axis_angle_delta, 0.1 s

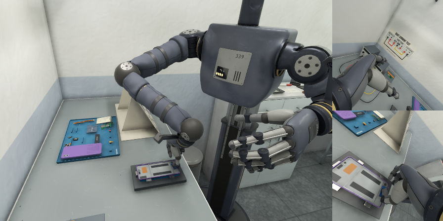R 331 -63 34, 3 5 -100, -48 -87 -6, 20, tips 18 22 111, 17 70 107, 6 44 75, -10 40 66, -21 39 59. L 470 201 359, 35 -88 -32, -93 -37 -1, 96, tips 15 12 123, 21 -106 124, 4 -106 125, -13 -107 122, -28 -104 102. Base. Camera 805 312 555, -67 -60 -45, -69 73 5

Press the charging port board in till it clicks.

right position: 0.0 0.1 -0.2; rotation: -0.86 0.50 0.02 0.5; gripper: 2.3; thumb: 0.0 -0.3 0.0; index: 0.0 0.0 0.0; middle: 0.0 0.0 0.0; ring: 0.0 0.0 0.0; little: 0.0 0.0 0.0
left position: 0.1 0.0 -0.1
base: 0.0 0.0 0.0
